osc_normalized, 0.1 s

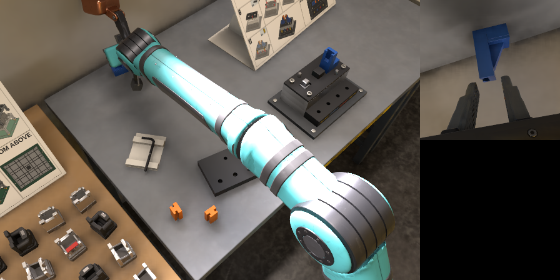R 1079 -285 81, 72 -32 -61, 40 92 0, 31. Camera 428 200 823, 32 -44 -84, -81 -59 0

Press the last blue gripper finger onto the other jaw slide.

[0.000, 0.003, -0.007, 0.000, 0.000, 0.000, 0.44]
